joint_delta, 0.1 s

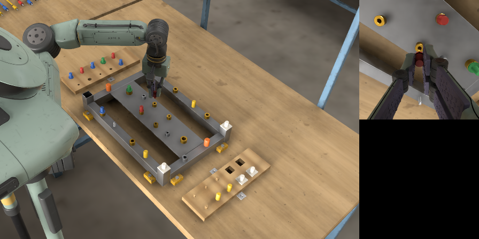R joints -61 113 75 108 -117 -96 -81, 658 7 113, 0 0 -100, -49 87 0, 10. Torso joints 586. Base. Camera -139 -736 1146, 54 42 -73, 67 -74 6

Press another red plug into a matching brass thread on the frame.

R499499500501500500501490
